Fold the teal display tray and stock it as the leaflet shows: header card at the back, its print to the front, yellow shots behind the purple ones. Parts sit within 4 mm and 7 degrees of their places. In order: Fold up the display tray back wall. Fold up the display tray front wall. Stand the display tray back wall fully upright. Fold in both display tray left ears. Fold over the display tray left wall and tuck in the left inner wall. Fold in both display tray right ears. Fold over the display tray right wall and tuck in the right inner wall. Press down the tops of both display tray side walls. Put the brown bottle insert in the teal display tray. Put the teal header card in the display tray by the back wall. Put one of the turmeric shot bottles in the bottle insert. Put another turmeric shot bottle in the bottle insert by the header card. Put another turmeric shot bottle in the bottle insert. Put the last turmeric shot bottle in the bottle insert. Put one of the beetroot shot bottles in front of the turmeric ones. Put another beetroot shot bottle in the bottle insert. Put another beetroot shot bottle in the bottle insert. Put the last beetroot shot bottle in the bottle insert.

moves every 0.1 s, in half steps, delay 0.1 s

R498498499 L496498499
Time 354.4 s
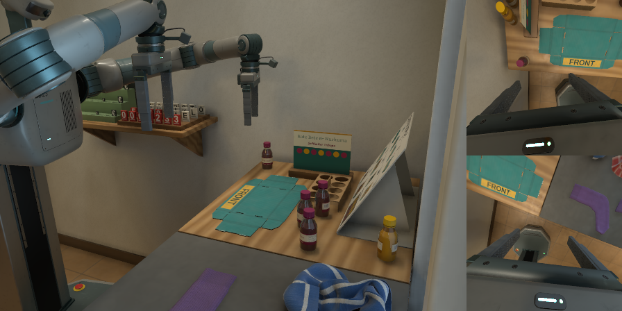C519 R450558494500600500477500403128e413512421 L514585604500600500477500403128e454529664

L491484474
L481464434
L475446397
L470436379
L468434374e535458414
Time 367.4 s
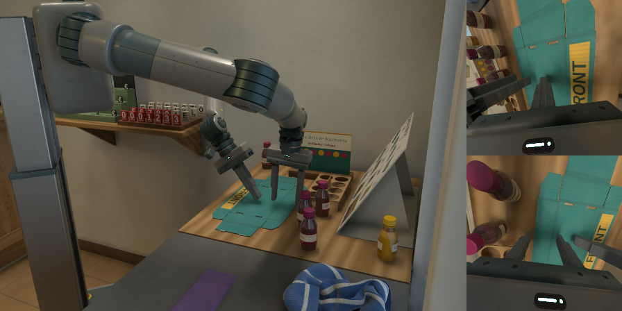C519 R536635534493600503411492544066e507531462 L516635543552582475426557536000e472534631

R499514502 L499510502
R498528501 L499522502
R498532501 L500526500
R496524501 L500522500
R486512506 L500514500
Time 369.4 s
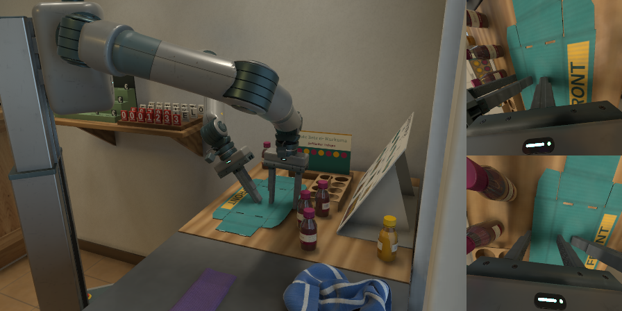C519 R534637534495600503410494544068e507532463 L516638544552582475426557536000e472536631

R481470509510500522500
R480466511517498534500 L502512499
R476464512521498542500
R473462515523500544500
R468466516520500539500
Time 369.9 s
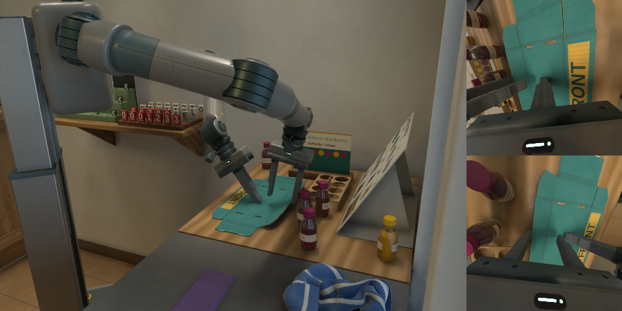C519 R533632535480598509412478543068e507531461 L516638544552582475426557536000e472536631

R466472517516500532487
R468480518512498524500
R468486518511500520478
R465494519510500517500
R461498520508500515500
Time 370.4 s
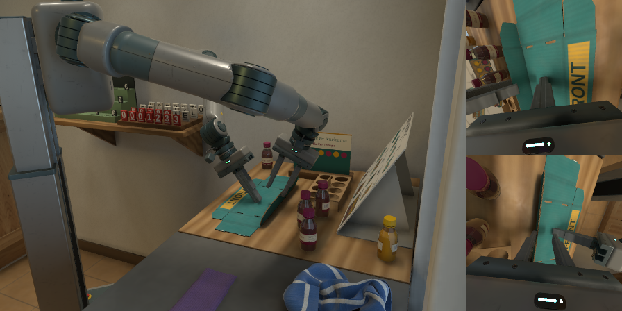C519 R528626537461590519419457540041e506533462 L516638544552582475426557536000e472537631

R458506521
R461510520
R471510515
R483502508 L500510500
R502480499502500507500
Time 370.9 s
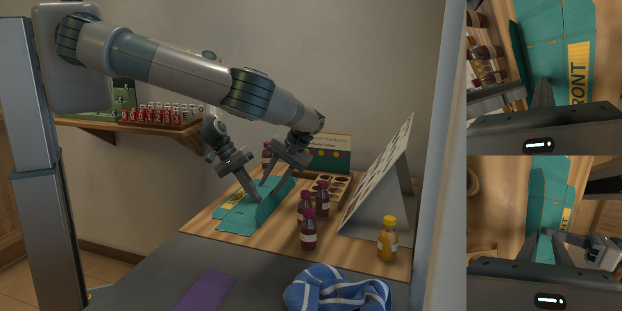C519 R522627541456587522422451538040e505536462 L516638544552582475426557536000e472537631

R516458496504500509489 L498506501
R520458518505500510500 L481486509504500509500e509468496
R518474547505500510480 L465464521510502517500e518432497
R515490571504500509500 L463460548513502527500e521404508
R512500581504500507485 L477466572516500532517e516402517
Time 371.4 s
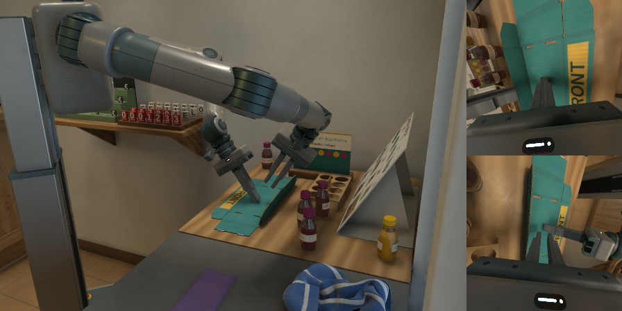C519 R524622543452584524424446537015e507535464 L514637545548584477424554537000e473533631

R512518582503500505500 L487480590517500534500e506428531
R512536581 L493486598517500536521e500442535
R512552581 L495488598517500536500e496454534
R511558576 L493490596517500536516e497458524
R507560554 L487502590517500536500e497476518
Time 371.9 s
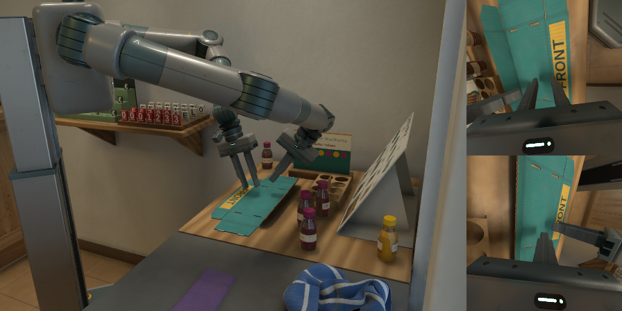C519 R528627559448582525427442536000e509541483 L511632562527595487414530542034e474518637

R502558530 L480516577515500534517e496508513
R499550510 L481518553512500524500e494522513
R497536503 L488510528e495520509
R496522501 Le497512503
hold
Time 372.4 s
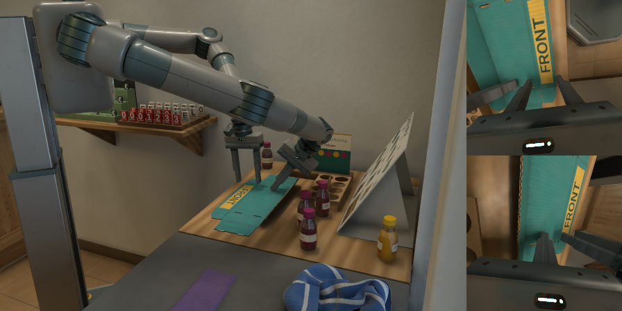C519 R529638566448582525427442536000e508547495 L509634576507600496411508544067e473516640

hold
hold
hold
hold
L498516501
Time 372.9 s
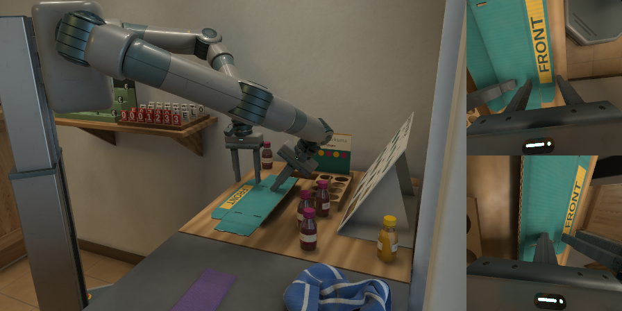C519 R529638566448582526427442536000e507547496 L508634576507600497410507544067e473517640

L495532503500498500500
L495536503
L499526502
R494510500 L509514496
R493510502 L519506491
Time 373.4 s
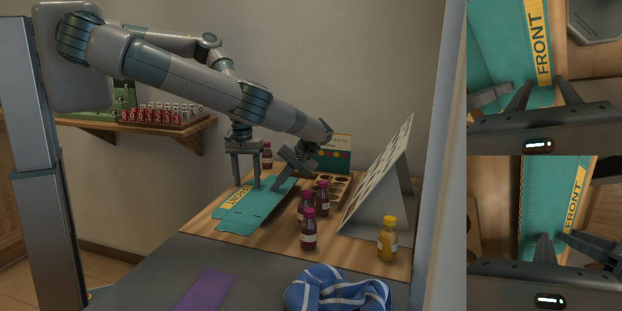C519 R529638566448582526427442536000e507547496 L508639576506600497410507543067e473521639

L522498490
L519492491
L500492500e500490506
L489494503e499490512
L486502506e500496508
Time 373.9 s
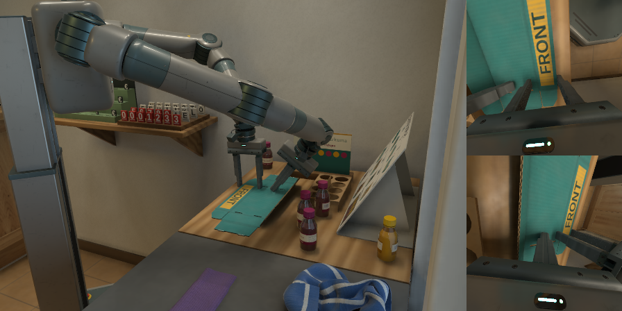C519 R529638566449582526426443536000e507547496 L510639576505600498410506543067e473521638

L488508505
L504508499
L517506492
L517498492
L517490492
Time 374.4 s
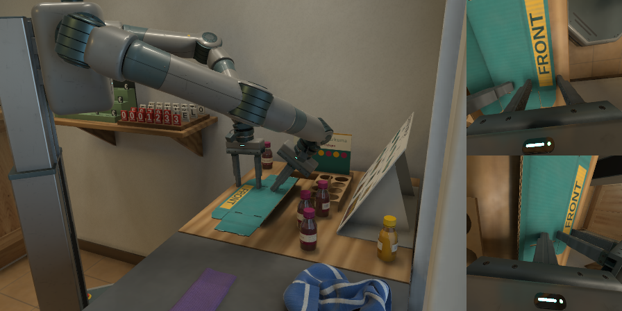C519 R529638566449582526426443536000e508548495 L509639576505600498410506543067e474521638

L510482495
L510474495
L510472495496500493500
L512470495495500488500
L514468494490500478500
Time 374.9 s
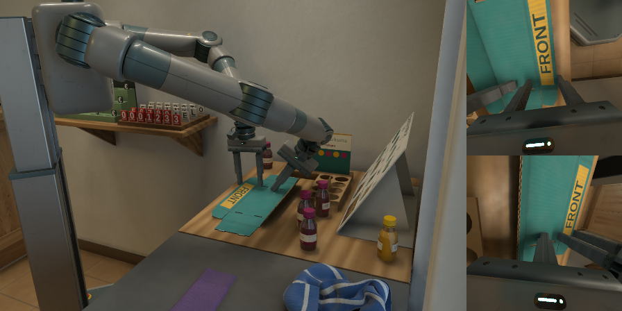C519 R529638566449582525426443536000e508548495 L510637575506600497410507543068e474519638

L517464492485500471500
L519464491487500473500e494474529
L522468490490500483500
L522478490499500498500
L519486491503500511482
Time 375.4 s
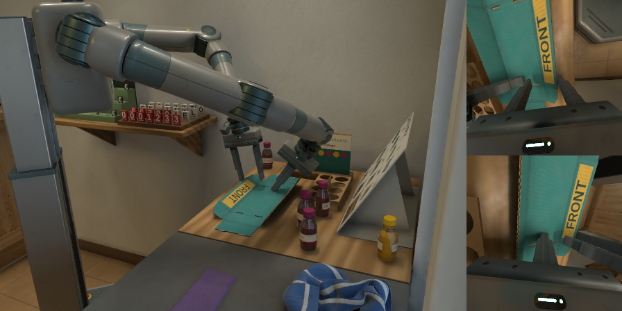C519 R530638566449582525426443536000e508547495 L512631575519598491412521543068e473514643

L519496491507500519500
L517500492510500522464
L510510495510500522500
L501518498509500519485
L496530499507500512500
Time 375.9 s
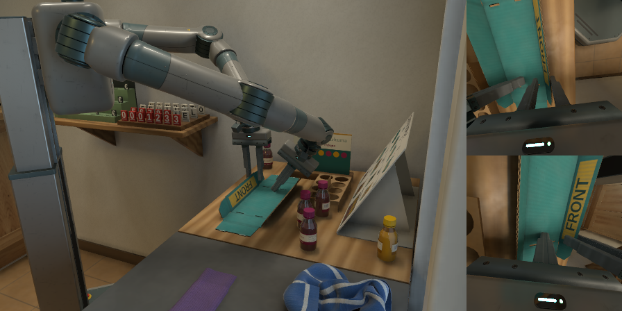C519 R530638566449582526426443536000e508547495 L514631574504600498410504544020e475515636

L496542501
L498546501
L499540502e498532487
L500528500498500499482e499522489
L500516500
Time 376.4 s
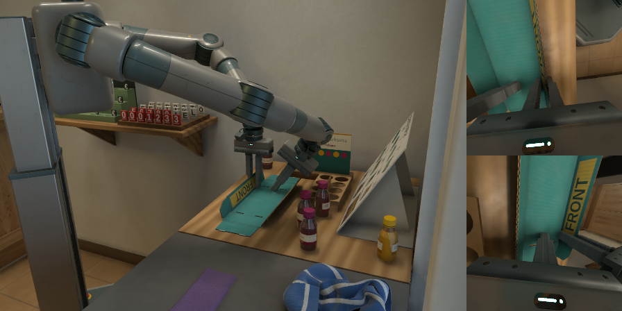C519 R529638566449582526426443536000e508547495 L514638574500600500410500544006e475522632

hold
hold
hold
hold
R487474473 L496514501
R484442446 L498516501
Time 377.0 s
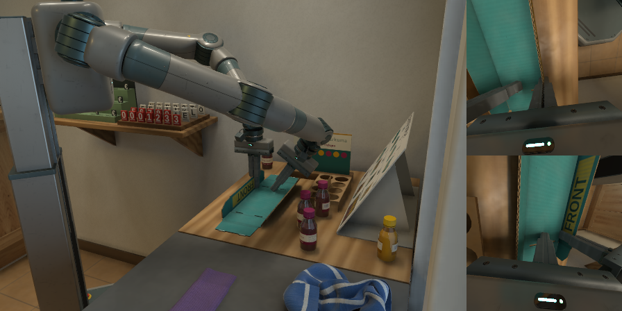C519 R529638566449582526426443536000e507548495 L514638573501600500410501544002e475521631

R486428427
R493430429
R494442436499498502500
R495452438e500464442
R496460434497498497500
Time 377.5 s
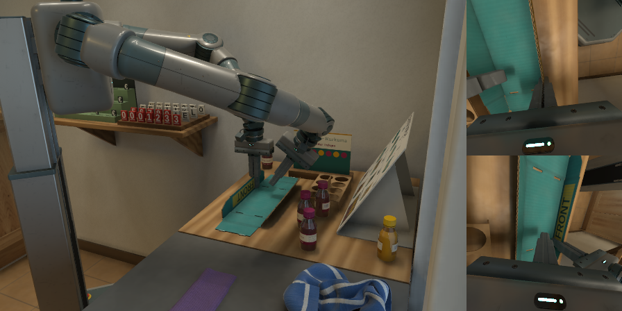C519 R527627554449582525426443536000e508540478 L514638573501600500410501544002e475521631

R498470429495500490525
R497476424494500486500
R495480422492500483540
R480482411488500478500
R464488402485500471540
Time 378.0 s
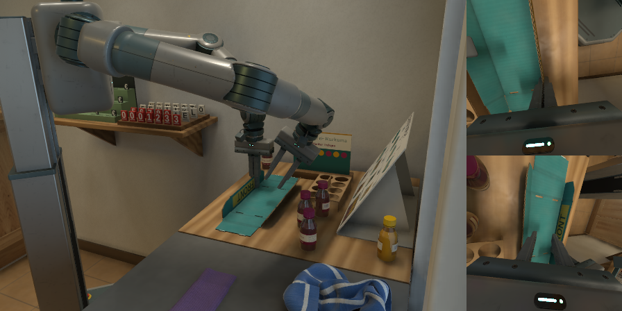C519 R527621539455586522422450537050e507532462 L514638573501600500410500544002e475521631

R452504407483500466540 L498516501499500502500
R451526424483500466540
R465546455488500476539
R481556480
R484546497
